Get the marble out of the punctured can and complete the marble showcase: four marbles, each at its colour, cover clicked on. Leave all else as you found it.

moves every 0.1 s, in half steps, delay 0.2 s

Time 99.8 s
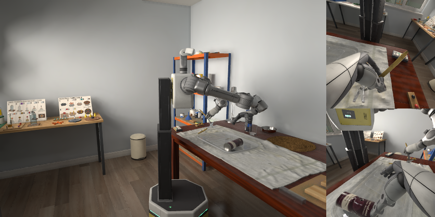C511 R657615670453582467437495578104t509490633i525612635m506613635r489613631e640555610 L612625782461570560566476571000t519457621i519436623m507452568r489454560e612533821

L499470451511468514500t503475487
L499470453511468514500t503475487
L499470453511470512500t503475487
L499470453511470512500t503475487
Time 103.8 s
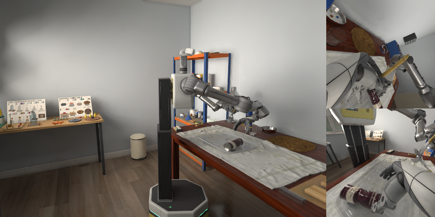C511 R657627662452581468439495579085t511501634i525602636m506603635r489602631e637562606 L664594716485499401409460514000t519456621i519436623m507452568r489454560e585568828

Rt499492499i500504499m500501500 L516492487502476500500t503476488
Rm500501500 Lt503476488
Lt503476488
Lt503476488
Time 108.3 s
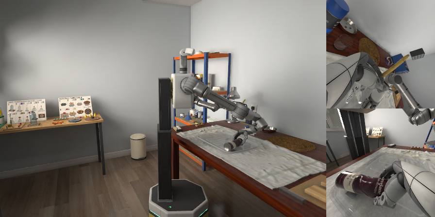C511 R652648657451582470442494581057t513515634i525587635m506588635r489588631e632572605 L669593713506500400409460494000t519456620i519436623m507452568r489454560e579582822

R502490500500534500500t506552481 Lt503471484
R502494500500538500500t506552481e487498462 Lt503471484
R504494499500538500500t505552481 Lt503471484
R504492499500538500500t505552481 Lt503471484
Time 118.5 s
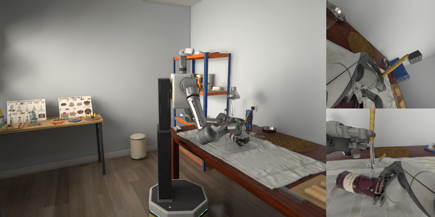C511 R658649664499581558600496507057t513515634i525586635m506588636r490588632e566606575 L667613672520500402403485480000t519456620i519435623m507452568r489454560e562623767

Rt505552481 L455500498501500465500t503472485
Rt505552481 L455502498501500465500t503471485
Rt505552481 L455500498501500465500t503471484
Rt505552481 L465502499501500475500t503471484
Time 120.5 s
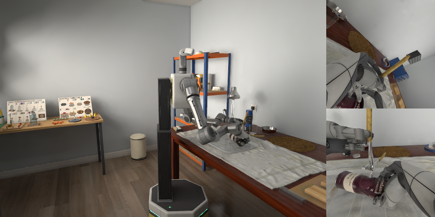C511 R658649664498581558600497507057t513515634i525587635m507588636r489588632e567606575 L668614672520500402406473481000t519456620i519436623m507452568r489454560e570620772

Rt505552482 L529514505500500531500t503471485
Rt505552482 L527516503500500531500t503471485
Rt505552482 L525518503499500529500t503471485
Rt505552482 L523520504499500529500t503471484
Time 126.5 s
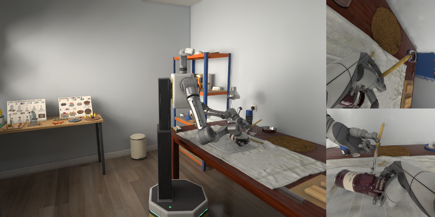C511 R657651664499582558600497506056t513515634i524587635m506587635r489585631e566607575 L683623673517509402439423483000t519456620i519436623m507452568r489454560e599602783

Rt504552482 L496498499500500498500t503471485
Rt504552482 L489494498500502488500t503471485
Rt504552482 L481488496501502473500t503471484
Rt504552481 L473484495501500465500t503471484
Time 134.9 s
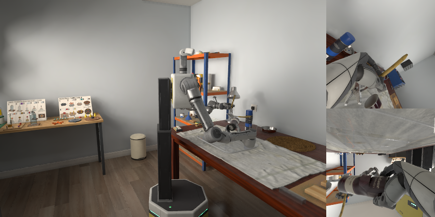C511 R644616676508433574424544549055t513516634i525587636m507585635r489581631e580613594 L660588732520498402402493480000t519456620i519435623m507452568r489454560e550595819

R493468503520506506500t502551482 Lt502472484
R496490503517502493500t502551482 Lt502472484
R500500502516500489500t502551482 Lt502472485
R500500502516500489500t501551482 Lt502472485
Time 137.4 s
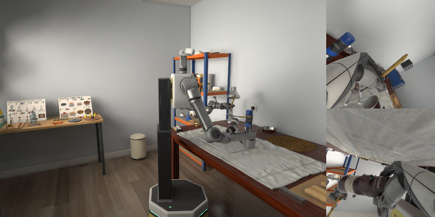C511 R644628676487440579448572546055t513516634i525587636m507585635r489581631e582613596 L660588732520498402402493480000t519456620i519435623m507452568r489454560e550595819

R500512498475502476500t501551482 Lt502472484
R500506498477502476500t501551482 Lt502472484
R497506496477502474500t501551482 Lt502472485
R500506498477502474500t501551482 Lt502472485
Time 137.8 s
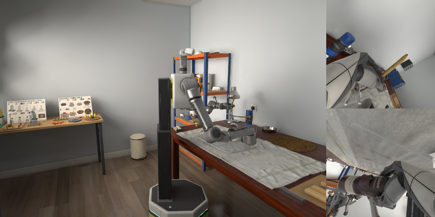C511 R644633676479458588463587533055t513516634i525587636m507585635r489581631e581611592 L660588732520498402402493480000t519456620i519435623m507452568r489454560e550595819

R500506498477502476500t501551482 Lt502472484
R498504498478502482500t501551482 Lt502472484
R498500498482502493500t501551482 Lt502472484
R498498498486502503500t501551482 Lt502472485
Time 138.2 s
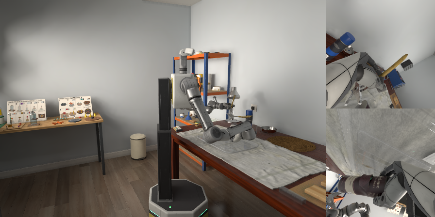C511 R644635676475478594479596517055t513516634i525587636m507585635r489581631e580610587 L660588732520498402402493480000t519456620i519435623m507452568r489454560e550595819

R498496500489500508500t501551482 Lt502472485
R498496500490500510500t501551482e511496504 Lt502472484
R498496500490500510500t501551482 Lt502472484
R498496498491500508500t501551482m500486497 Lt502472484
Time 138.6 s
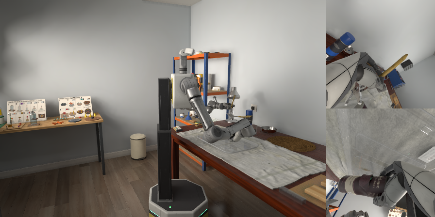C511 R644635676476486596475597508055t513516634i525587636m507585635r489581631e581608586 L660588732520498402402493480000t519456620i519435623m507452568r489454560e550595819

R498496498491500508500t501551482 Lt502472485
R498496498491500508500t501551482 Lt502472485
Rt501551482 Lt502472484
Rt501551482 Lt502472484
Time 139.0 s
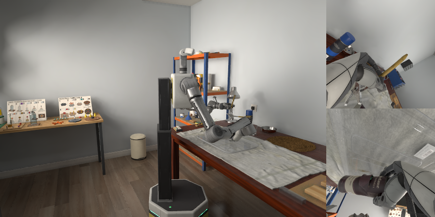C511 R644635676477491597469595502055t513516634i525587636m507586635r489581631e583607586 L660588732520498402402493480000t519456620i519435623m507452568r489454560e550595819

Rt501551482 Lt502472484
Rt501551482 Lt502472485
Rt501551482 Lt502472485
R498498500t501551482 Lt502472484
Rt501551482 Lt502472484
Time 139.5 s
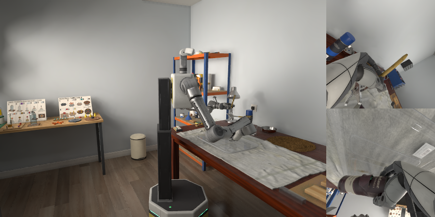C511 R644635676477491597468595501055t513516634i525587636m507586635r489581631e584607586 L660588732520498402402493480000t519456620i519435623m507452568r489454560e550595819

Rt501551482 Lt502472484
Rt501551482 Lt502472485
R498498500t501551482 Lt502472485
Rt501551482 Lt502472485
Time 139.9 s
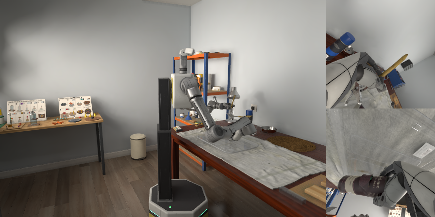C511 R644635677477491597468595501055t513516634i525587636m507586635r489581631e584607586 L660588732520498402402493480000t519456620i519435623m507452568r489454560e550595819

Rt500551482 Lt502472484
Rt500551482 Lt502472484
Rt500551482r501495499 Lt502472484
Rt500551482 Lt502472485
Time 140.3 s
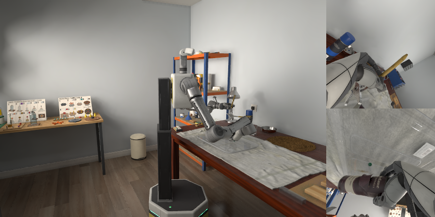C511 R644635677477491597468595501055t513516634i525587636m507586635r489581631e584607586 L660588732520498402402493480000t519456620i519435623m507452568r489454560e550595819

Rt500551482 Lt502472485
Rt500551482 Lt502472485
Rt500551482 Lt502472484
Rt500551482 Lt502472484
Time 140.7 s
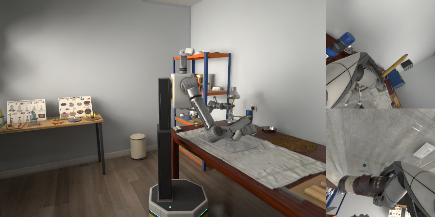C511 R644635677477491597468595501055t513516634i525587636m507585635r489581631e584607586 L660588732520498402402493480000t519456620i519435623m507452568r489454560e550595819

Rt500551482 Lt502472484
Rt500551482 Lt502472485
Rt500551482 Lt502472485
Rt500551482 Lt502472485
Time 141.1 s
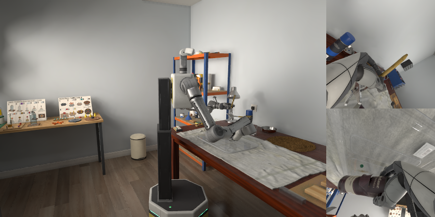C511 R644635677477491597468595501055t513516634i525587636m507585635r489581631e584607586 L660588732520498402402493480000t519456620i519435623m507452568r489454560e550595819

Rt500551482 Lt502472484
Rt500551482 Lt502472484
Rt500551482i497467491 Lt502472484
R497496496497500496500t500551482 L494498499502506500500t502472485
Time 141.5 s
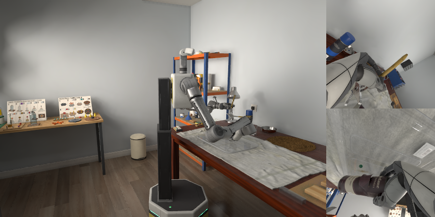C511 R644635677477491597468595501055t513516634i525587636m507585635r489581631e584607586 L660588732520498402402493480000t519456620i519435623m507452568r489454560e550595819

R497498486489500484500t500551482 L487502505504520499500t502472485
R496498478481500473500t500551482 L479506508506532501500t502472485
R495498476478500470500t500551482 L478506510508536500500t502472484e549416556
R495498476478502470500t500551481 L478506510508538500500t502472484e553420545
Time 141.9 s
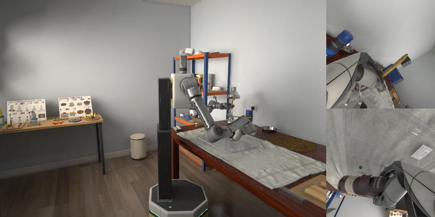C511 R644636674476501597478597493055t513516634i525587635m507585635r489581631e582606583 L658589732507500400401493493000t519456620i519435623m507452568r489454560e555587826

R497498476478502470500t500551481 L476506511508540500500t502472484
R497498476478502470500t500551482 L476504511508540500500t502472485
R495498476476500470500t500551482 L477506508508540500500t502472485
R494498479476500470500t500551482 L477506508508538500500t502472485
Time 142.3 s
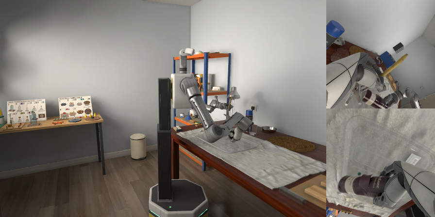C511 R643637669480523595500597477055t513516633i525587635m507585635r490581631e579604577 L652591735480505402402491519000t519456620i519435623m507452568r489454560e565571834

R494500479476502470500t500551481 L477506508508538500500t502472484
R494500479476502472500t500551481 L475506509508540500500t502472484
R494500481476502472500t500551482 L475508507508540500500t502472484
R495500483476502472500t500551482 L476508505508540500500t502472485
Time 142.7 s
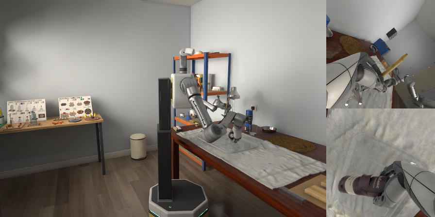C511 R643638664488544589520589459055t513516633i525587635m507585635r490581631e575603574 L646594737454510412411489545000t519456620i519435623m507452568r489454560e576561835

R495500483474502472500t500551481 L476506505508540500500t502472485
R495500483474500472500t500551481 L476506505508540498500t502472485
R493500485474500472500t500551482 L474508503508540498500t502472484
R493502485474502472500t500551482 L474508503508540500500t502472484
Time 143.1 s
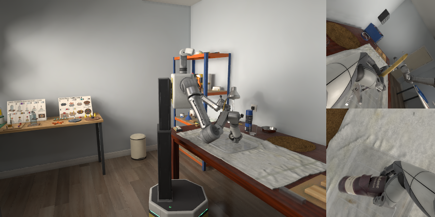C511 R643639661499561579536574443055t513516633i525587635m507585635r490581631e572603573 L641596739432513428427485567000t519456620i519435623m507452568r489454560e586558832

R493502485474502472500t500551481 L474506503508540500500t502472484
R493502487474502472500t500551481 L474506503508540498500t502472485
R494502489474502472500t500551481 L474508501508540498500t502472485
R494502489474502472500t500551482 L474508503506540499500t502472485
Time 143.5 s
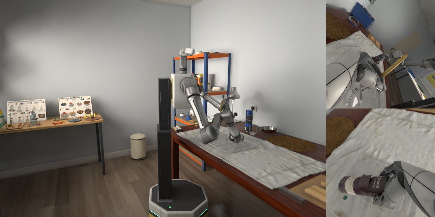C511 R642640657513574565548553430055t513516633i525587635m507585635r490581631e568606575 L635598742414516451449481584000t519456620i519435623m507452568r489454560e596556828

R494502489472502473500t500551482 L475508509506538497500t502472484
R494504491472502473500t500551481 L477510517505538493500t502472484
R495506493473502475500t500551481e500508512 L478510525502538489500t502472484
R495508493473502475500t500551481 L480510532499538486500t502472485
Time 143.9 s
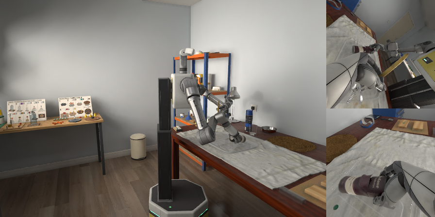C511 R642641654529582549555527421055t513516633i525587635m507585635r490581631e566608578 L629601745405519477472477593000t519456620i519435623m507452568r489454560e603556822

R495510493473500475500t500551482 L481512536497538484500t502472485
R493514493473500475500t500551482 L481512538497536482500t502472485
R493516495473502475500t500551481 L481512538497536482500t502472484
R495518497473502475500t500551481e506510519 L481510538499536482500t502472484
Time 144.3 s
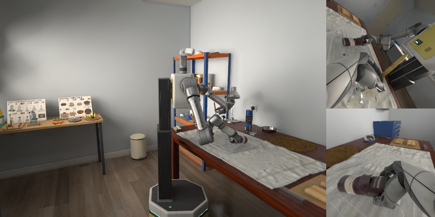C511 R642643652545584532557500418055t513516633i525587635m507585635r490581631e565610580 L625604754404529502496480598000t519456620i519435623m507452568r489454560e607554820

R495520497473502475500t500551481e510508519 L481512538499538482500t502472484
R497522496475500478500t500551482 L481512540497538484500t502472484
R497526496483500487500t500551482 L484514542495536483500t502472484
R497524496491500496500t499535491i498478496m500491498r500496499 L488516545493534483500t502472484
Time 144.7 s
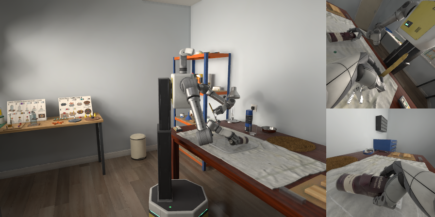C511 R642647651560579515554474420055t513516633i525587635m507585635r490582632e566612584 L622608764412540525519481596000t519456620i519435623m507452568r489454560e609552819

R498514498t499509499i499495500m500498500r500499500 L493522550491534483500t502472485
Rt500499500i500500501m500501500r500499500 L496524556489536484500t502472485
R500500498500500500500i500501500r500500499 L499526557487534484500t502472484
Rm500501500r500501500 L501526559487534484500t502472484
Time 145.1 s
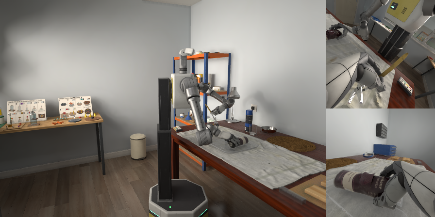C511 R642651651562578512554469421058t513514634i525588636m507586636r490583632e565613585 L621613776426552543540483590000t519456621i519435623m507452568r489454560e609550820

R498498498t500501500i500501500m500501500 L501526559486534482500t502472484
Rt500498500i500504500m500504500r500504500 L503526558486534482500t502472484
Rt499494500i500507500m500507500r500508500 L505530558483532485500t502472484
Rt499491500i500509500m500509500r499510500 L507532558481532485500t502472484
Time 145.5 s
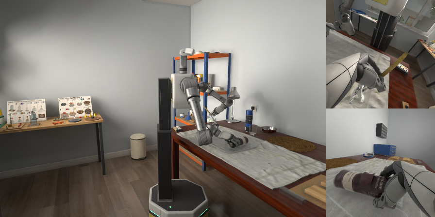C511 R642651651562578512554469421061t512512634i525590636m507588636r490585632e565613585 L623620789445564553559485579000t519456620i519435623m507452568r489454560e607547823

Rt499491500i500510500m500510500r499511500 L511536557481530485500t502472484
Ri500507500m499508500r499509500 L515538556479528484500t502472484
Rt500498500m499504500 L519540555475526485500t502472485
Ri499500500m499500500 L520540553473526487500t502472485
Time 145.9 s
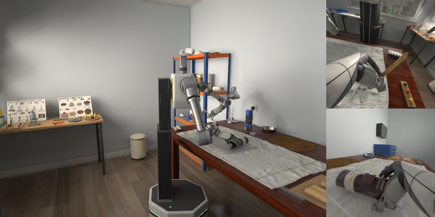C511 R642650651562578512554469421083t511502634i525602636m507600636r489599632e565613585 L626629802464577553574489567000t519456620i519435623m507452568r489454560e603547825

Ri499498500m500498500 L522544551471524487500t502472484
R496490499i500497500 L525544546471522485500t502472484
R491462498 L527546544469518486500t502472484
R485434495e485502499 L528548541468516484500t502472484
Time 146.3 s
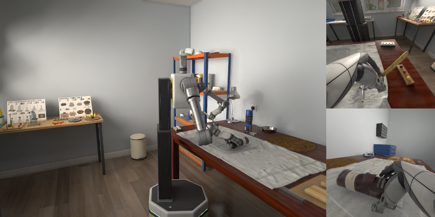C511 R642650651562578512554469421083t511502634i525601636m506600636r488601632e565613585 L632640813479589540583494555000t519456620i519435623m507452568r489454560e600549827

R483422495e476506503 L528550539468512484500t502471484
R483424497500500500500e471510510 L527546536470506483500t502471484
R491436504502494502500e480508510 L526540530475502485500t502471484
R500448510503488504500e498502500 L523534522479500486500t502471484
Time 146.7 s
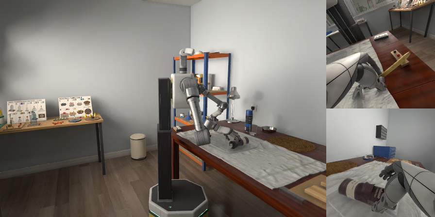C511 R639635651561578512554470422082t511502634i525600636m506600636r488601632e561614585 L639651821491598520587498549000t519456621i519436623m507452568r489454560e599555826

R510464520505480505500 L521530514484500489500t502471484
R520478529506472509500 L519524513486502490500t502471483
R525488534506468511500 L514520510486502492500t502471483i506531478
R525492536508466511500e544474473 L509516506487502496500t501480490i504522487
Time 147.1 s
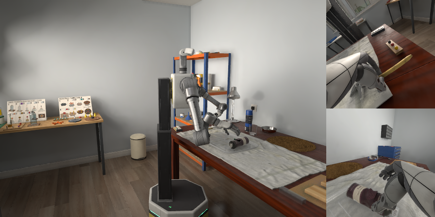C511 R641627656555580523566475429082t511502634i525600636m506599636r488601632e563613584 L644659825498600506587499549000t519456621i519436623m507452568r489454560e600562822

R526494538508464511500e548470473 Lt500495498i501506498
R528494537508464511500e550470474 Lt500500499i500500501
R528492537508464511500e551468478 L498496498t500500499i500499500
R528492539509464513500e553466480
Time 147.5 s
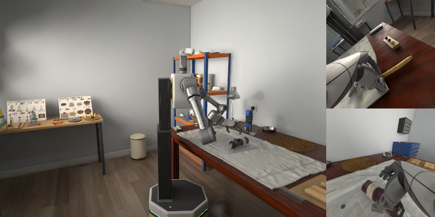C511 R646627665541583539583484447082t511502634i525600636m506599636r488601632e572607579 L646661825500600499588501548000t518458622i519435623m507452568r489454560e602566819

R528494539509464513500e555462481 Lt500499500i500499499
R528494539509466513500e558460483 Lt500502500i500497499
R530494539508466511500e561458486 Lt498511500i499492500m500501505r500502504
R527494534508470509500 Lt497516500i498488500m500501506r500503507
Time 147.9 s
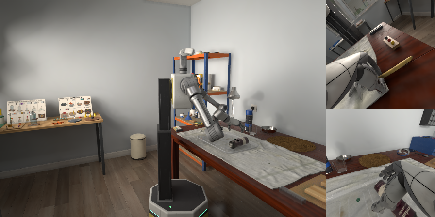C511 R652626674521583552595495469082t511502634i525600636m506599636r488601632e583600575 L646661825500600500588500548001t518459621i519433623m507452568r489454560e602565819

R514496518505482505500 Lt498513501i498493501m500500506r500503507
R503496504 L495490497t498508501i499499501m500500507r500501506
L489472494t500502501m500500507r500500505
R498498498500500500500 L479456488500498500500t500496500i500503499r500499503
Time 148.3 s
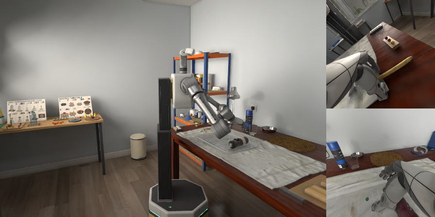C511 R655625679510582556599500483082t511502634i525600636m506599636r488601632e590595574 L646661825500600500588500548020t516474622i517424624m507453576r489457569e601565820

L463452477500494500500t501486497i502511496m500500499r500499499
L448454465500490500500t500499500i500501500m500500499r500500499
L437454459498488500500m500500501r500500501
L434454456498486500500
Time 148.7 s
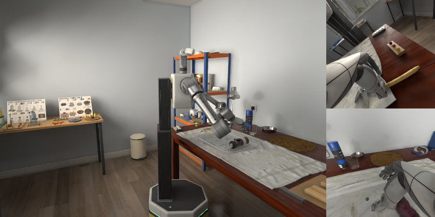C511 R655625679510582556599500483082t511502634i525600636m506599636r488601632e590595574 L639652821500600501586499552009t517467621i518431622m507453578r489456570e592556829

L432454456498486500500r500500501
L441460460498488500500
L465476476
hold
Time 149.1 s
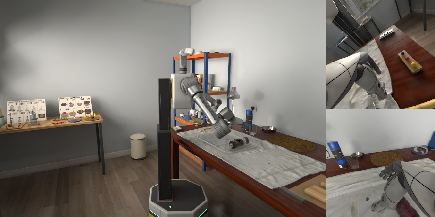C511 R655625679510582556599500483082t511502634i525600636m506599636r488601632e590595574 L626643813501600501581499559017t516473622i517426623m507453580r489456572e580546838

hold
hold
L497498496
hold
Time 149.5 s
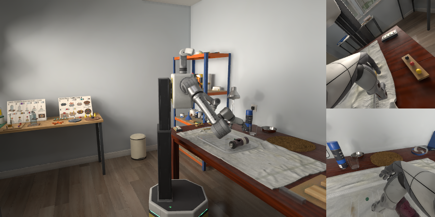C511 R655625679510582556599500483082t511502634i525600636m506599636r488601632e590595574 L624642812500600500580500560017t516473622i517426623m507453580r489456572e579546838

R497498494
hold
hold
hold
